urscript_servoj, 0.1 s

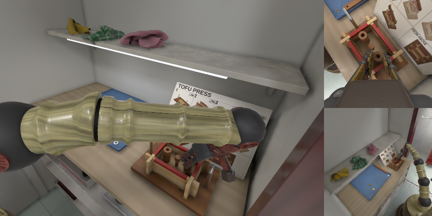R joints 38 41 14 42 26 90 -105, 695 -353 116, 18 42 -89, 92 -40 0, 30. Torso joints 17. Base. Camera 338 -512 554, 64 56 -52, 69 -72 6
servoj([0.6547, 0.7095, 0.2424, 0.7344, 0.4614, 1.5759, -1.8380])
rq_move(198)
set_torso([0.017])
set_base([0.000, 0.000, 0.0000])

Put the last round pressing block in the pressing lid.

servoj([0.6541, 0.7107, 0.2468, 0.7377, 0.4607, 1.5682, -1.8409])
rq_move(253)
